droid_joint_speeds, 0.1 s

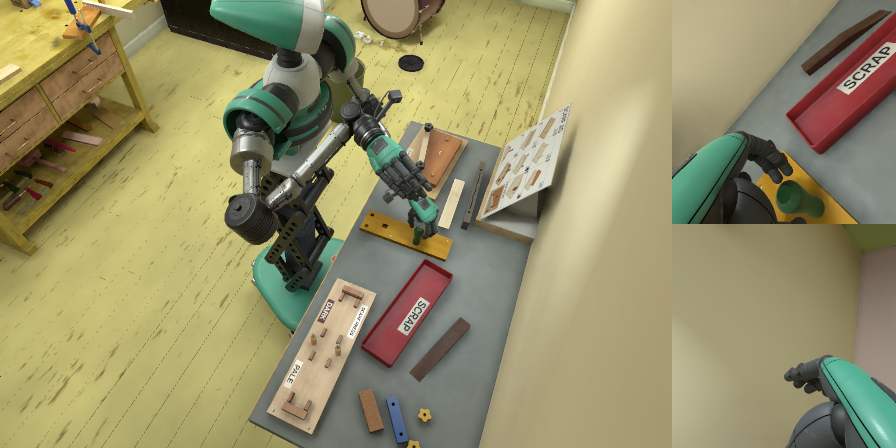R joints 83 66 -56 133 -163 104 -79, 479 -297 610, 81 -14 -57, 32 -71 63, 96, tips 15 -12 123, 21 106 124, 4 106 125, -13 107 122, -28 104 102. L joints 26 13 -51 92 8 -67 33, 465 -30 92, 0 0 -100, -94 34 0, 43, tips 16 -18 124, 24 -76 125, 7 -76 126, -10 -41 66, -21 -39 59. Torso joints 452. Base. Camera 593 -984 1375, -25 54 -81, 91 42 0

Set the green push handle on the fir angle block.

[0.00, 0.00, 0.00, 0.00, 0.00, 0.00, 0.00, 0.00, 0.000, 0.000, 0.000, 0.000, 0.000, 0.000, 0.000, 0.000, 0.000, 0.000, 0.000, 0.000, 0.000, 0.000, 0.000, 0.00, 0.00, 0.00, 0.00, 0.00, 0.00, 0.00, 0.74, 0.004, -0.043, 0.000, 0.000, 0.048, 0.000, 0.000, 0.049, 0.000, 0.000, 0.000, 0.000, 0.000, 0.000, 0.000, 0.000, 0.000, 0.000, 0.00]
